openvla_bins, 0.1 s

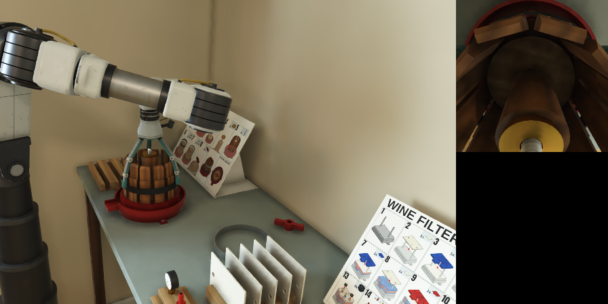R -255 84 1282, -6 93 37, 25 37 -90, 175, tips 0 -94 199, 81 48 199, -85 50 198. Base. Camera 674, 6 -93 -37

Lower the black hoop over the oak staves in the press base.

128 133 130 128 128 128 238 128 128 128 128 128 128 128 128 128 128 128 128
